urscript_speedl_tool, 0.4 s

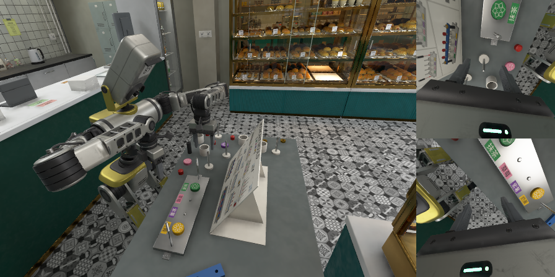R -241 529 638, -1 100 -1, 75 0 -66, 66. L -45 514 782, 0 100 -1, -94 0 33, 66. Base. Camera 1529, -3 52 85, 100 6 0

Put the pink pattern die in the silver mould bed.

speedl(in_tool([0.215, -0.077, 0.070, -0.01, 0.00, -0.41]), a=5) # right
rq_move(101) # right
speedl(in_tool([-0.222, -0.017, 0.024, -0.01, 0.00, 0.18]), a=5) # left
rq_move(103) # left
set_base([0.000, 0.000, 0.000])
